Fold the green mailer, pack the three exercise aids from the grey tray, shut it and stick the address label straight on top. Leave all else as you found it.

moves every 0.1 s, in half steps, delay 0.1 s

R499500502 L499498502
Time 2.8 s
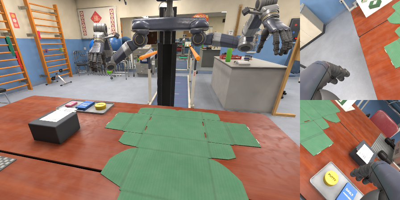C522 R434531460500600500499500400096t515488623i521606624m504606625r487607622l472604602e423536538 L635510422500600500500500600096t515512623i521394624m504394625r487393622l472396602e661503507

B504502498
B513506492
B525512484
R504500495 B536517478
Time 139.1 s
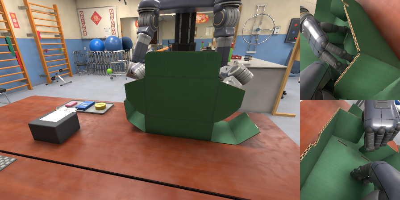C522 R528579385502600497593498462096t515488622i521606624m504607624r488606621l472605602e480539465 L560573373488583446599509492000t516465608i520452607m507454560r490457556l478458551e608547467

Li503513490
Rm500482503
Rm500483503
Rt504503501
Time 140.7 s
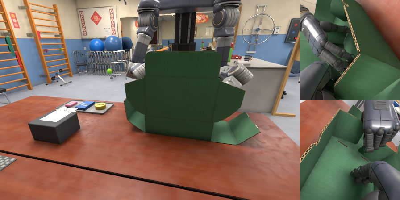C522 R527578385503600497593496463096t515490622i521606624m505601626r488606621l472605602e480539465 L560573373488583446599509492000t516465608i520452607m507454560r490457556l478458551e608547467

Rt504501500m496504501
Rm496505501
Rm496506501
Rm496507501
Rm496508501
hold
Rm495509500
Rm495510500
Rm495511500
Rm495512499
hold
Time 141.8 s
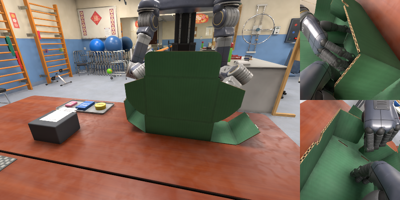C522 R527578385503600497593496463096t514492622i521606624m504602626r488606621l472605602e480539465 L560573373488583446599509492000t516465608i520452607m507454560r490457556l478458551e608547467

Rm497509499
hold
Rm499503500
Rm500499501
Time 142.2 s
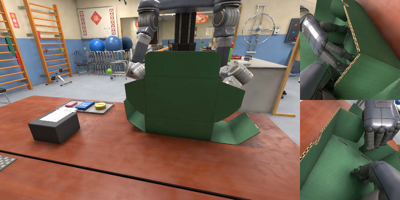C522 R527579385501600498593498462096t515491622i521606624m501613625r488606621l472605602e480539465 L560573373488583446599509492000t516465608i520452607m507454560r490457556l478459551e608547467

Rm501496501
Rm501494502
Rm502492502
Rm502491503
Rm503489503
Rm503487503
Rt503502501m503486503
Rm503484503
Rm503483503
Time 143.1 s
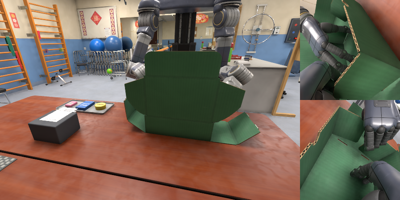C522 R527579384501600498592499462096t516489622i521606624m502614623r488606621l472605602e480538464 L560573373488583446599509492000t516465608i520452607m507454560r490457556l478458551e608547467

Rm504482503
Rm504481504
Ri499500500m504481504
Rm503481504
R497528509t500514504i500496501m501485502r500494500l500496502
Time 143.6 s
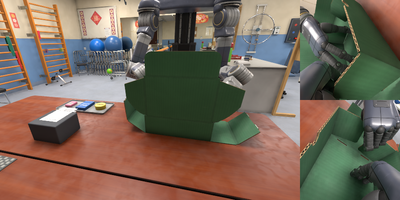C522 R527579384501600497592498462096t516489622i521606624m504610624r488606621l472605602e480539465 L560573373488583446599509492000t516465608i520452607m507454560r490457556l478459551e608547467

R497506509t499514503m500491501e492498499
R497476508t500512502i500494501m500493501r500494500
R498438499t501505500i500494500m500494500r500494500 Lt505478484i504515486
R497412497t500502500i500495500m500495500r500494500
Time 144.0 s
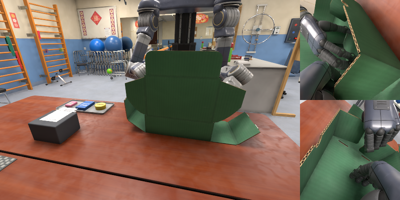C522 R527576386500600500593499462085t515500625i521601625m504600625r488600621l472601604e479538464 L560573373488583446599509492000t516465608i520452607m507454560r490457556l478459551e608547467

R492406499497500501500t500503500i500496500m500495500r500494500
R482416502492498504500t500504500i500495500m500495500r500494500l500504498
R459444502482496504500i500495500m500495500r500494500
R437472503472494507500t500503500i500496500m500495500r500494500
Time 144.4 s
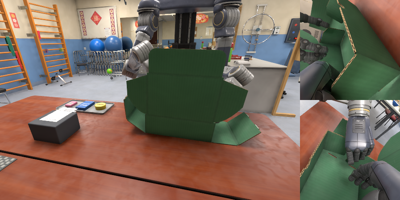C522 R525557385499600497593500462075t515504625i521594625m504594625r488592621l472602603e475535460 L560574372488584447599509492000t514465608i520452607m507455559r490457556l478458551e608547467

R428488504469492508500t500503500i500495500m500495500r499494500
R433498504471492509500t500503500i500495500m500495500r499494500
R446512502476494506500t500503500i500495500m500495500r500495500
R463524502483496505500t500503500i500495500m500495500r500495500
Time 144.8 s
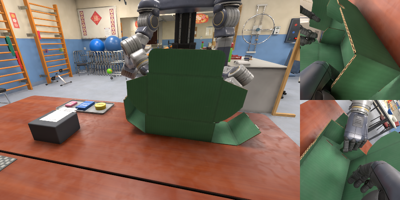C522 R510552385494596474595497468065t515507625i521587625m504588625r487584621l472605602e474538470 L560574372488584447599509492000t514465608i520452607m507455559r490457556l478459551e608547467

R481536500492498504500t500503500i500495500m500495500r500495500
R494546500t500503500i500495500m500495500r500495500
R500548500t500503500i500495500m500495500r500495500
R502542501t500503500i500495500m500495500r500496500e507506515
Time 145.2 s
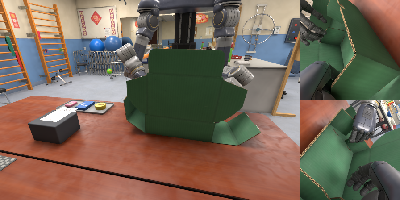C522 R504560385492594467595497470056t515511625i521581625m504581625r487578621l472605602e477541476 L560574372488584447599509492000t514465608i520452606m507455559r490457556l478459551e608547466

R502526501t500503500i500495500m500495500r500496500
Rt500503500i500495500m500495500r500496500
Rt500504500i500495500m500495500r500496500
Ri500495500m500495500r500496500
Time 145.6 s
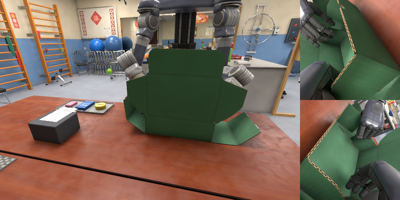C522 R504566385492594467595497470046t515514625i521574625m504575625r487573621l472605602e478542478 L560574372488584447599509492000t514465608i520452606m507455559r490457556l478458551e608547466

Rt500504500i500495500m500495500r500496500
Rt500504500i500495500m500495500r500496500 Lt508477483i504514488
Rt500504500i500495500m500495500r500496500
Rt500504500i500495500m500495500r500496500
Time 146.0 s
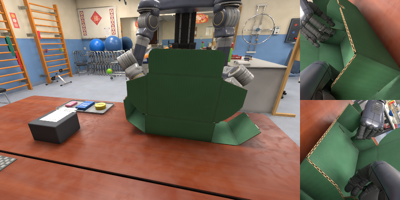C522 R504566385492594467595497470034t515519625i521568625m504568625r488567621l472605602e478542478 L560574372488584447599509492000t514465608i520452606m507455559r490457556l478458551e608547466

Rt500504500i501495500m500495500r500496500
Rt500504500i501494500m500495500r500496500
Rt500505500i500494500m500495500r500496500
Rt500505500i500494500m500495500r500496500
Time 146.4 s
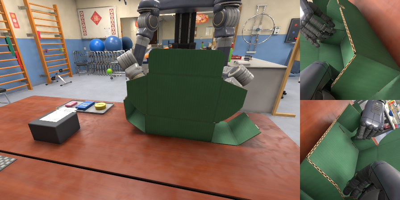C522 R504566385492594467595497470023t515523625i521561626m504562625r488562621l472605602e478542478 L560574372488584447599509492000t514465608i520452607m507455559r490457556l478458551e608547466

Rt500505500i500494500m500495500r500496500
Rt499505500i500494500m500495500r500496500
Rt499505500i500495500m500495500r500496500
Rt500505500m500495500r500496500
